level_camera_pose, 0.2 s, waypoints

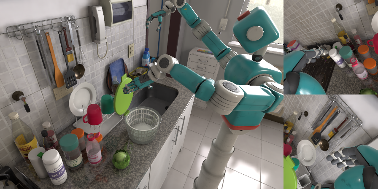R 62 202 875, -19 95 -23, -98 -16 13, 37, tips 10 11 83, 14 57 84, 3 59 83, -8 63 80, -18 62 71. L -5 367 580, -15 94 31, 96 7 27, 63, tips 10 24 71, 14 -86 73, 2 -87 72, -8 -87 70, -20 -82 56. Camera 818, 2 56 83, 100 -3 0
R515551469481595477402484513037t500500500i500500500m500500500r500500500l500500500 L499592395485594531596507527063t500500500i500500500m500500500r500500500l500500500

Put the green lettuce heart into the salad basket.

R508549469472592471405478521052t500489499i500505499m500503500l500501500 L493601391477588541593507536063i499498498l501500500
